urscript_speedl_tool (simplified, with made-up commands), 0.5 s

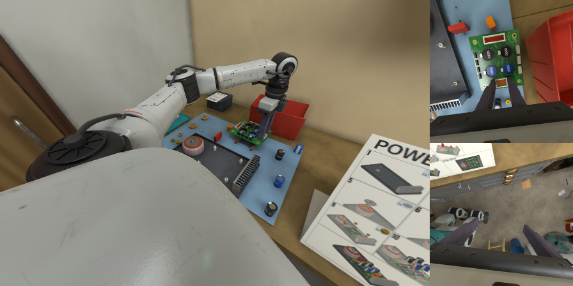R 396 224 -324, 0 100 0, 54 0 -84, 128. L 202 372 469, 0 100 0, 64 0 76, 33. Base. Head 58 42. Camera 440, 0 67 74, 100 0 0

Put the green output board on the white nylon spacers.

right: speedl(in_tool([0.000, 0.000, 0.000, 0.00, 0.00, 0.00]), a=5)
right: rq_move(0)
left: speedl(in_tool([0.007, -0.198, -0.069, 0.00, 0.00, -0.06]), a=5)
left: rq_move(255)
set_base([0.000, 0.000, 0.000])
set_head([0.00, 0.00])
